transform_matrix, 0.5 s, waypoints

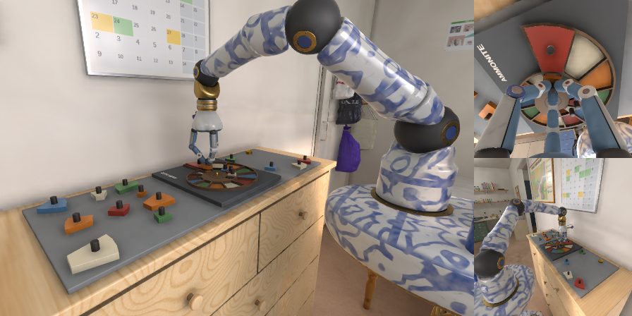R 559 187 65, 0 1 -100, -74 -67 -1, 7, tips 0 -12 146, 9 5 146, -10 6 146. Base. Camera 26 662 266, 63 -73 -27, -75 -66 2
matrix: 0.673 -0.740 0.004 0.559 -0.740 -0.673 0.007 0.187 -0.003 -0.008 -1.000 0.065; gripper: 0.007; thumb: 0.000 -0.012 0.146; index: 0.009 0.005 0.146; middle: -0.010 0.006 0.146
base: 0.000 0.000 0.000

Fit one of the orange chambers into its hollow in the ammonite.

matrix: 0.679 -0.734 -0.003 0.561 -0.734 -0.679 0.019 0.185 -0.016 -0.010 -1.000 0.053; gripper: 0.000; thumb: 0.000 -0.005 0.142; index: 0.000 0.000 0.141; middle: -0.001 0.000 0.140
